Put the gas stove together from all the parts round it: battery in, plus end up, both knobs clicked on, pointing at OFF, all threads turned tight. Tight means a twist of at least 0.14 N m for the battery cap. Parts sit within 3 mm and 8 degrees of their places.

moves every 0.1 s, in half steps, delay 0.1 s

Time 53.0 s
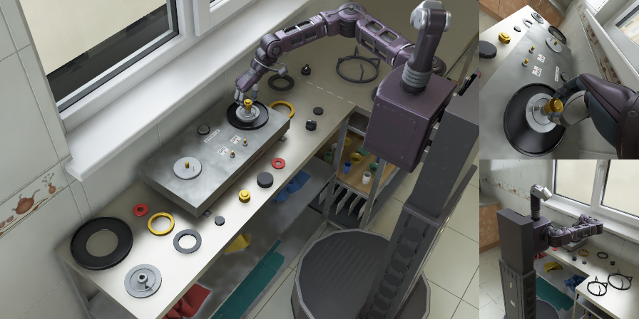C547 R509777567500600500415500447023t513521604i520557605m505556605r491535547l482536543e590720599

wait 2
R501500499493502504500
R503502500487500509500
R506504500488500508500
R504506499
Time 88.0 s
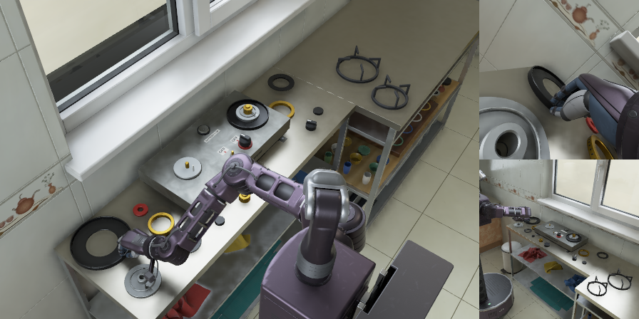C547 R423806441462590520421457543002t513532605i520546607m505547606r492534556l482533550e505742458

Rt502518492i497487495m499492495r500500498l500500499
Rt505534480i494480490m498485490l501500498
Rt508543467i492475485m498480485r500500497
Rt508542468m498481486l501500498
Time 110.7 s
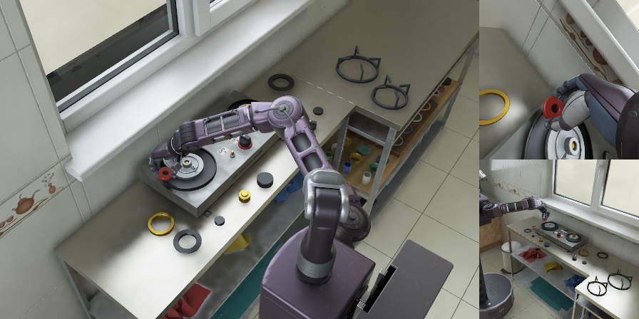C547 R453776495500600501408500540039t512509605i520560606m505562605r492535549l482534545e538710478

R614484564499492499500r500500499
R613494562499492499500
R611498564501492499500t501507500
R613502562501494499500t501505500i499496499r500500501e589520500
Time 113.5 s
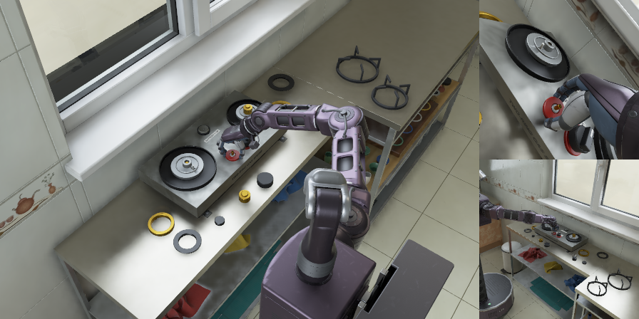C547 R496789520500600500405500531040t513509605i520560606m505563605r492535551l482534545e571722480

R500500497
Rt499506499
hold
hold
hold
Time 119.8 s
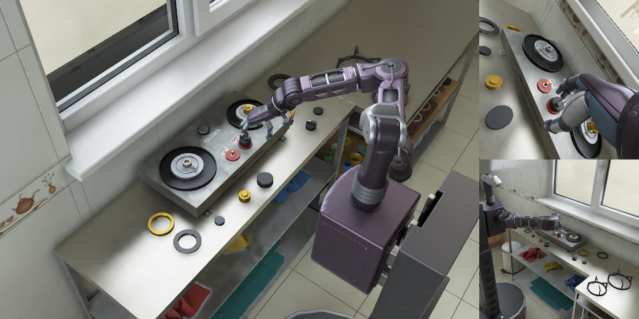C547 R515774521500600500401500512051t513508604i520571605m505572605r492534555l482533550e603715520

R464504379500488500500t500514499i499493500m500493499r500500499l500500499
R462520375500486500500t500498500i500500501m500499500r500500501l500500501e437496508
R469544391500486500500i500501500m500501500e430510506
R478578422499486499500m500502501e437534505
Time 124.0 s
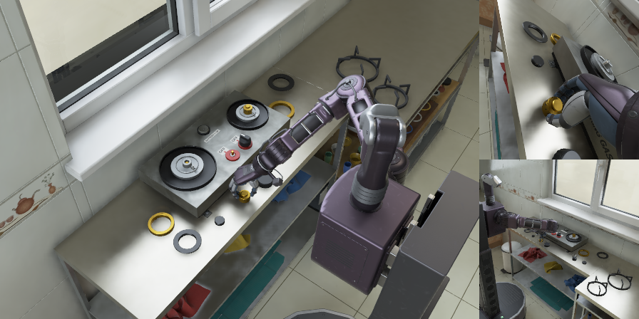C547 R506804492500600500400500497030t513518604i520560605m505560605r492534554l482533549e582730521

Rr500500498
R500484497r500500498l500500498
R500456497r500500498l500500498
R496420498e508444503
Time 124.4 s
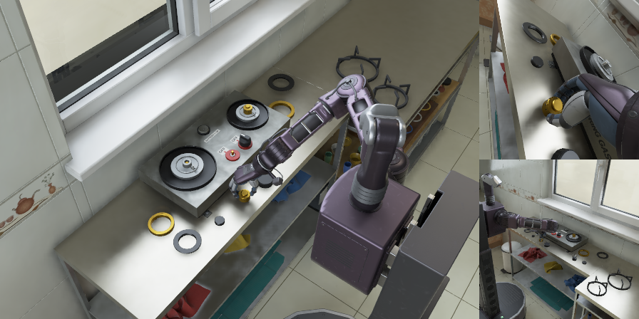C547 R506801492500600500400500497029t513518604i520560605m505559605r492534551l482533546e583728522

R490390501r500500498l500500498
R481374503
R476374506
R458382511t502519495r500501498l500501499
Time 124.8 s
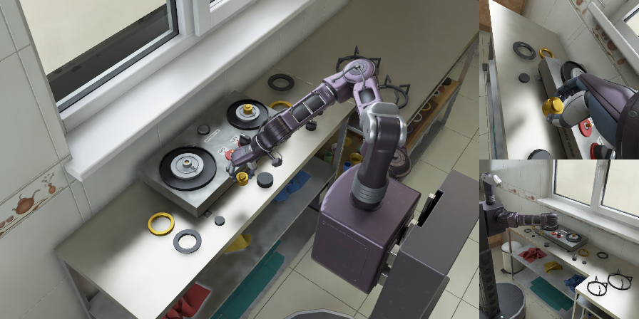C547 R503778493500600500400500497029t513518604i520560605m505559605r492534550l482533545e584713521

R435398518e463436485
R411424527499500499500e436452483
R392458533e415476480
R381486535r499501499l500501499e402500478
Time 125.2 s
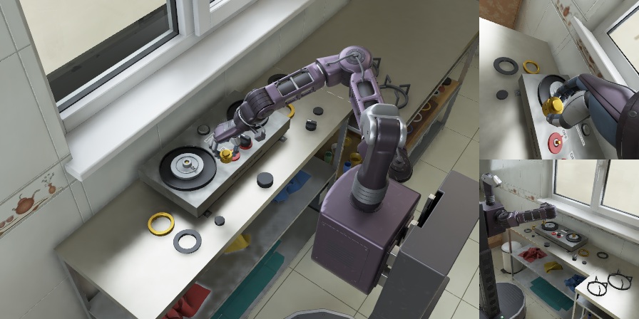C547 R490763498500600500400500497029t513518604i520560605m505559605r492535548l482534544e577705519

R376506536
R391526534
R417552527
R449566519
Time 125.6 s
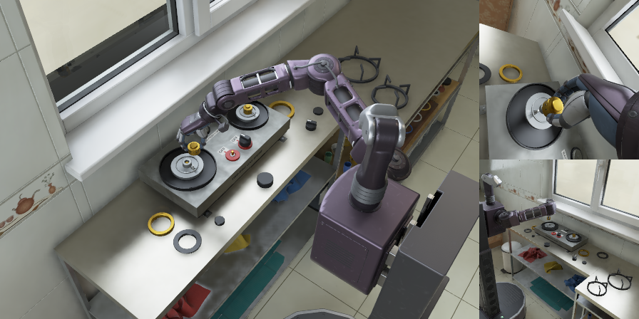C547 R465767506501600499400501496029t513518604i520560605m505559605r491535547l482535543e554710513

R477564507
R496548501
R501526499
hold
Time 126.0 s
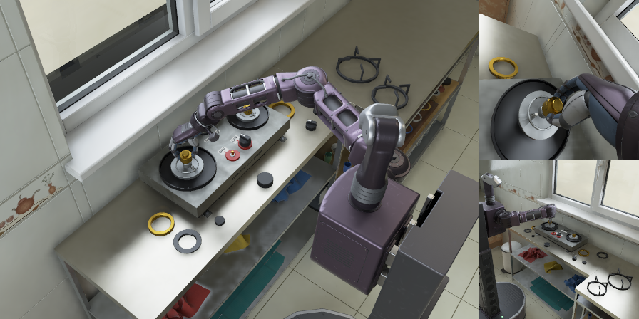C547 R462776507500600500400500497029t513518604i520560605m505559605r491535547l482535543e550717512

hold
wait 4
R502498496
hold
hold
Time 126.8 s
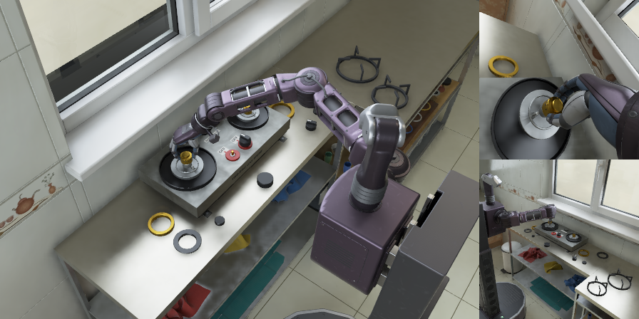C547 R463777507500600500400500497029t513518604i520560605m505559605r491535547l482535543e550717512

hold
R500500497
R500504497e496498498
R500508494e496500498
R500508494e496500498
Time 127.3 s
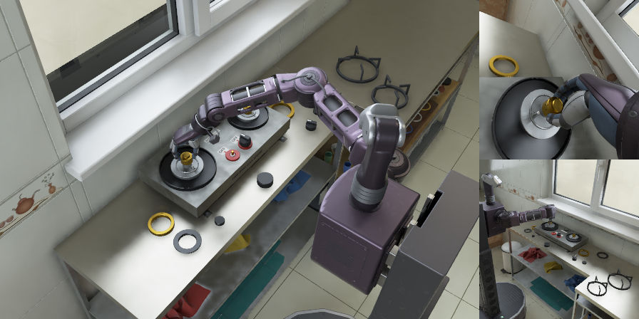C547 R462778507500600500400500497029t513518604i520560605m505559605r491535547l482535543e550716512

R502510496
R501510499
R501510499
R500508497
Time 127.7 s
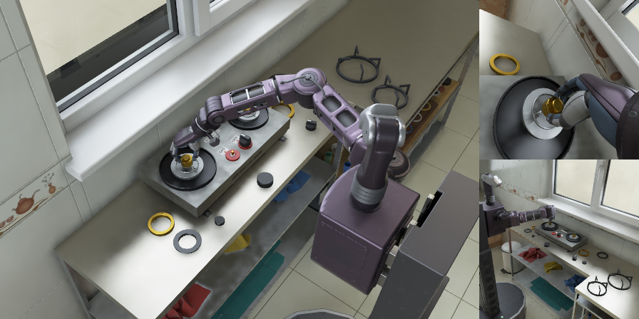C547 R463780507500600500400500497029t513518604i520560605m505559605r491535547l482535543e550717512

R500508497
R500508497
R500506497
R500502497
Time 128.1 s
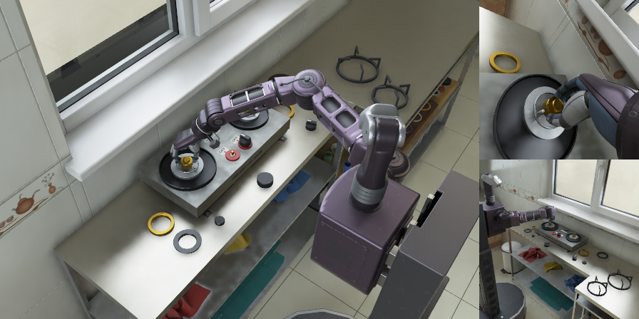C547 R463782507500600500400500497029t513518604i520560605m505559605r491535547l482535543e549718512

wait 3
Rt501515497i499493499m500492498
Rt500505499i500498499m500497499
Rt500499500i500501500m500501500
R501496499t500497500i500503500m500503500
R501474499t500496500i500505500m500505500
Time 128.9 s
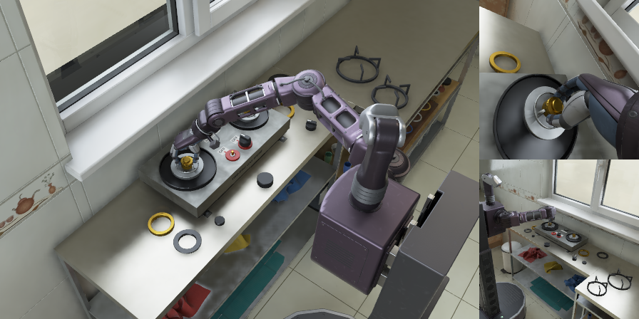C547 R463782507500600500400500497033t513515604i520561605m505561605r491535547l482535543e550719512

R507448502500502500500t500492500i500509500m500510500r500500503l500499501
R532428520501508501500t500494500i500507500m500508500r500499503l500498505
R560426543501514499500t500497500i500504500m500505500r500499506l500499503e565452525
R586436565500520500500m500501500e589456530
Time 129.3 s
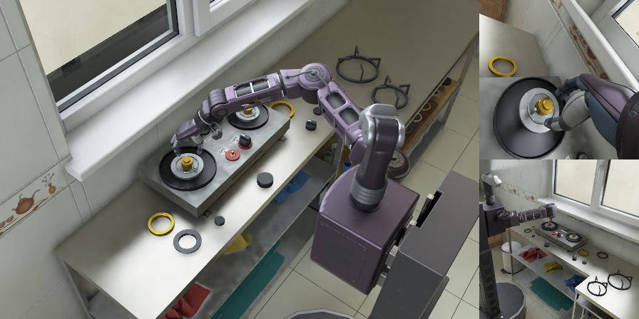C547 R468770511500600500400500502048t513509604i520569605m505570605r491534551l482533546e557711515

R600452574500522500500r500499504l501500501e602472529
R606466579500524500500e609486525
R611474581500526497500r500500502e608492518
R611484581500528497500l500500501e604498511
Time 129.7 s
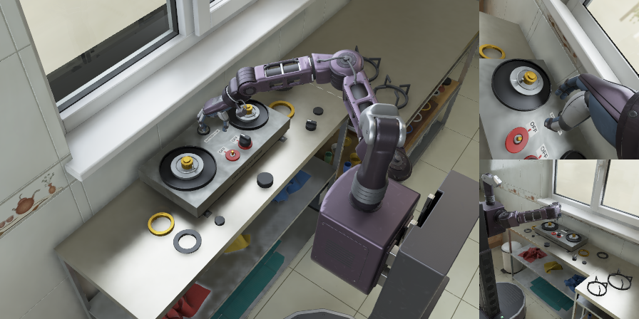C547 R486763525500600500401500516047t513509604i520569605m505570605r491534554l482533547e573708519

R612494582500530500500l500500501e600508506
R610504583500532500500l500500501
R610512583501532499500l500500501
R610516583501532499500l500500501
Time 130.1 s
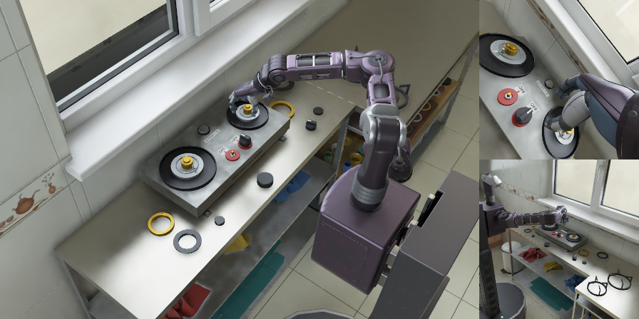C547 R511763544500600500408500539047t513509604i520569605m505570605r491534555l482533548e598710520

R609522582501532499500l500500501
R608528580499532499500
R606534582500532500500e559522485
R605540580501532499500l501500501
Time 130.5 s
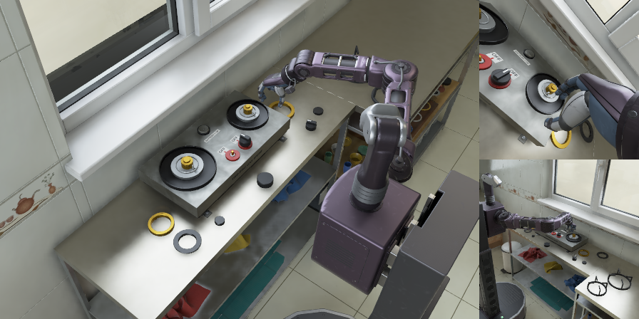C547 R533768561500600499419500558047t513509604i520569605m505570605r491534556l482533549e612716518

R604546579501530499500
R601556576501530499500
R600562574500528500500
R594568571501526499500
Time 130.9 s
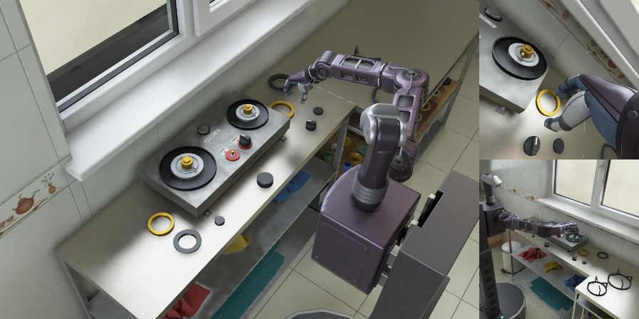C547 R554779576500600500432500573047t513509604i520569605m505570605r491534556l482533550e618721515

R591574568501524499500
R582580561501522499500
R570582553501520499500
R544570533501514499500
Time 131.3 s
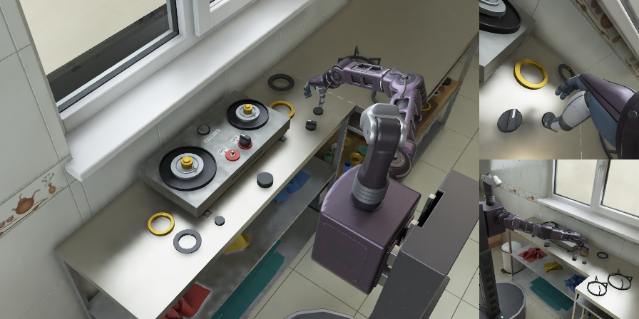C547 R569793588500600499443501582047t513509604i520569605m505570605r491534556l482533550e617724516

R519556515
R504532502
hold
R500498497500502500500
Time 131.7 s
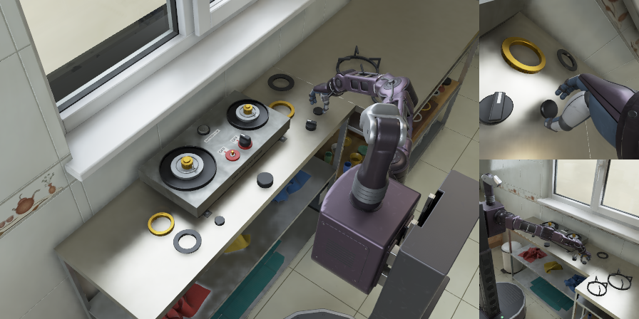C547 R574803591501600500447501584047t513509604i520569605m505570605r491534556l482533550e611729518

hold
hold
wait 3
R496498496
hold
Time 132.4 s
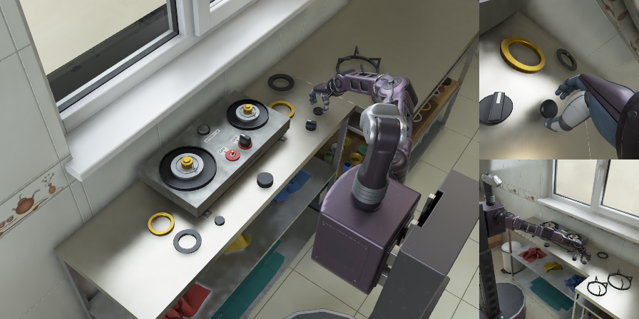C547 R574803591501600500447501585047t513509604i520569605m505570605r491534556l482533550e611729518

hold
hold
R497502497501500501500
R496508496
R497514497
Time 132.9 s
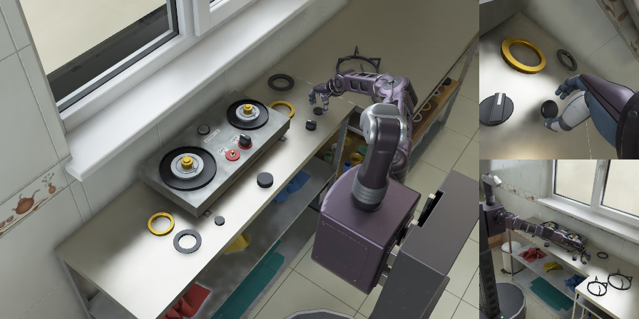C547 R573803591500600500447500585047t513509604i520569605m505570605r491534556l482533550e611729518

R497516497
R499514496
R499508496
R500502497
